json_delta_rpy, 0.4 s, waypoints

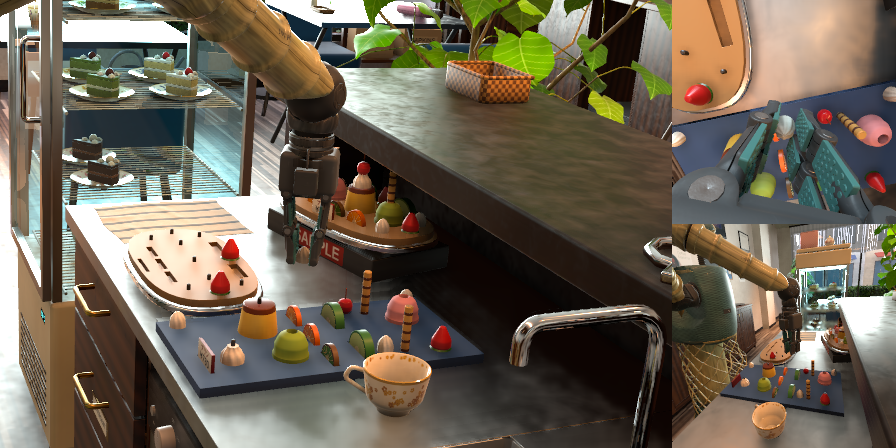R 756 -185 110, 1 0 -100, 96 -28 0, 19. Base. Camera 466 -1687 657, 21 93 -31, 98 -19 8

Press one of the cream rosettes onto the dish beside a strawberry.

{"arm": {"position": {"x": -67.8, "y": 43.8, "z": -25.0}, "rotation": {"roll": 0.1, "pitch": 0.1, "yaw": -11.8}, "grip": 0.08}, "base": {"forward": -0.3, "left": 0.0, "turn_left": 0.0}}
